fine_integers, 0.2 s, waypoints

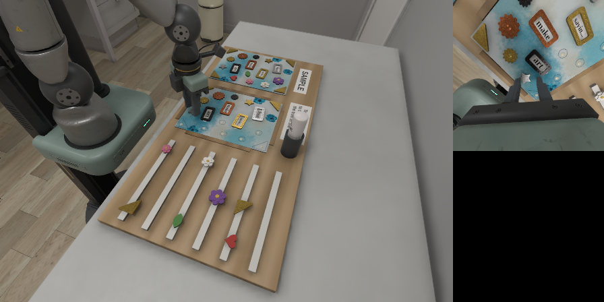R 329 111 47, 0 0 -100, 82 -57 0, 33. Camera 592 -349 503, -21 59 -78, 94 34 1
32901,11114,4696,-27857,-14516,38,3292

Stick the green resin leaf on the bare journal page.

34273,7325,5796,-27267,-15599,38,2692
